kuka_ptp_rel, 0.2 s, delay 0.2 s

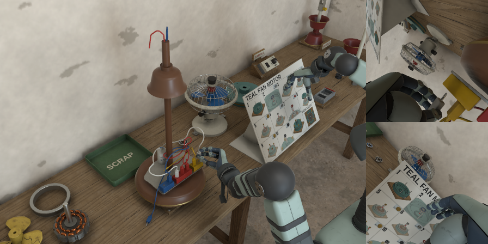R joints 170 19 31 75 59 -49 -41, 500 -241 313, 0 0 -100, 100 0 0, 81, tips 13 -10 103, 18 89 104, 3 90 105, -11 90 102. L joints 160 6 15 129 2 55 -98, 572 146 169, 90 43 -3, -43 90 0, 7, tips 12 -29 105, 20 -49 105, 4 -48 105, -8 -36 47. Torso joints 475. Camera -159 769 1060, 63 -47 -61, -60 -80 0

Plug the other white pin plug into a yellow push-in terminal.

L: GRIP(0.0)
